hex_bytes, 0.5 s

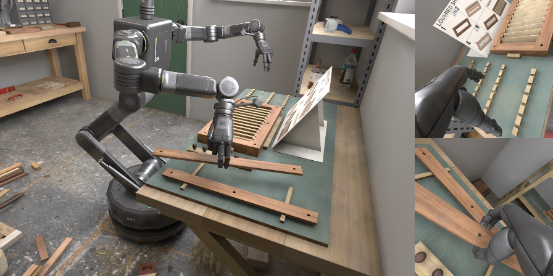R 77 474 747, 1 100 -1, -13 -1 -99, 39, tips 16 19 124, 24 73 125, 6 73 125, -9 41 57, -21 41 52. L 320 369 1580, 0 100 0, -44 0 90, 96, tips 15 12 123, 24 -106 124, 6 -106 125, -10 -40 66, -22 -39 60. Base. Camera 1333, 2 47 88, 100 -5 0

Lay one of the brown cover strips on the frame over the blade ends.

6A359E78A7FD800380BF38008008008008008008008008007F98187E77F781C7E37FD7FD803800800800000800800800800800800800800800800800800800800800800800800
